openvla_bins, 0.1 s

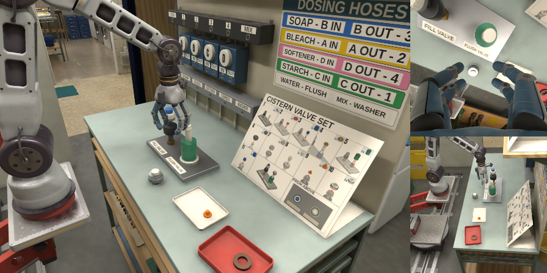R -112 -36 935, 0 87 49, 87 24 -43, 52, tips 18 -34 146, 18 34 147, -18 34 147, -18 -34 147. Camera 621, 0 -87 -49

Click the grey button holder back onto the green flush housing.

118 144 126 128 93 108 104 128 128 128 128 128 128 128 128 128 128 128 128
